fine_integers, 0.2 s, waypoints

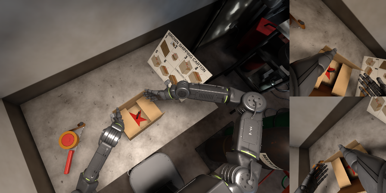R 534 -110 1055, -7 97 -22, 64 -12 -76, 25, tips 47 87 62, 22 121 82, 3 129 86, -15 121 82, -34 104 71. L 534 -12 1021, 13 -94 -32, -54 -34 77, 26, tips 47 -87 63, 22 -121 81, 3 -130 84, -15 -122 82, -34 -103 72. Base. Camera 353 81 1821, 25 -24 -94, -51 -86 8
53355,-10956,105458,-16849,-6668,-4346,2470,4708,8746,6202,2224,12070,8157,347,12882,8554,-1480,12141,8219,-3355,10351,7147,53443,-1189,102121,18748,-4595,5078,2573,4672,-8702,6254,2235,-12073,8111,332,-12997,8434,-1473,-12226,8165,-3358,-10280,7198,0,0,0

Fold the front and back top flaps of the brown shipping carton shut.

51737,-10836,108280,-16068,-8633,-5484,2479,4713,8771,6213,2304,12075,8139,311,12949,8498,-1486,12143,8216,-3353,10354,7143,53735,-326,103375,18919,-6627,5930,2535,4674,-8705,6246,2234,-12006,8167,331,-12835,8604,-1468,-12244,8167,-3306,-10311,7211,-18,11,-6
